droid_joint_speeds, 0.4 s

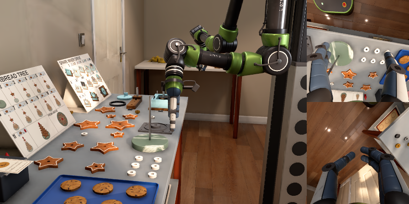R joints 71 13 91 -33 -91 -119, 187 -689 1020, 3 9 -100, 74 67 8, 12, tips 0 -15 145, 12 14 146, -12 14 146. L joints 3 -9 109 -40 -94 -102, 409 310 983, 0 0 -100, 5 100 0, 126, tips 0 75 145, 12 -74 147, -12 -74 147. Torso joints 816. Base. Camera 448 1317 1302, 3 -97 -25, -100 -3 1

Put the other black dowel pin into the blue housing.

[-0.03, 0.00, 0.04, 0.00, -0.03, -0.02, 0.87, 0.000, -0.007, 0.000, 0.000, 0.007, 0.000, 0.000, 0.009, 0.000, 0.00, 0.00, 0.00, 0.00, 0.00, 0.00, 0.00, 0.000, 0.000, 0.000, 0.000, 0.000, 0.000, 0.000, 0.000, 0.000, 0.000, 0.000, 0.000, 0.000]
